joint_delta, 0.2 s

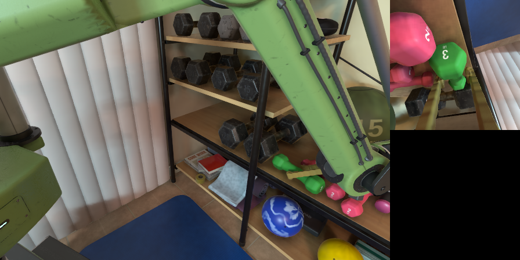R joints -37 75 139 46 103 -102, 591 641 475, -61 43 -66, -58 -81 0, 50. Torso joints 49. Camera 521 9 930, -38 79 -48, 91 42 -2

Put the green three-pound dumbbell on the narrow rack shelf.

R496506505500497502500
